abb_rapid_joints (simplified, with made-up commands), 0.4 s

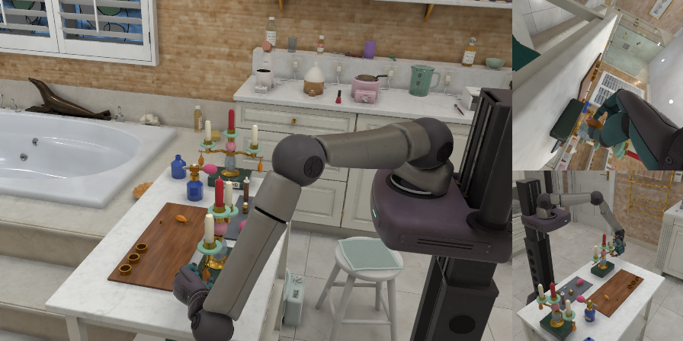R joints -39 86 8 60 102 -92 -112, 534 164 900, -18 -94 -27, 98 -19 -1, 8, tips 16 29 125, 16 60 126, 7 44 65, -10 42 57, -21 42 52. Torso joints 821. Base. Camera 311 981 1602, 12 -89 -44, -99 -15 4
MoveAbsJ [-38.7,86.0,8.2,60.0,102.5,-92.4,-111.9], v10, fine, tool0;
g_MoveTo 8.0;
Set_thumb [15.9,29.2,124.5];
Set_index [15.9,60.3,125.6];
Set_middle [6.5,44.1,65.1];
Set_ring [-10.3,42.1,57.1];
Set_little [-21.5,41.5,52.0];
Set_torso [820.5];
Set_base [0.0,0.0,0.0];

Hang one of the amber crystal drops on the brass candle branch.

MoveAbsJ [-38.6,86.0,8.1,60.2,102.4,-92.3,-111.7], v10, fine, tool0;
g_MoveTo 14.9;
Set_thumb [15.8,23.5,124.8];
Set_index [14.7,66.3,126.0];
Set_middle [6.4,44.0,65.8];
Set_ring [-10.6,42.4,56.8];
Set_little [-21.1,41.1,52.7];
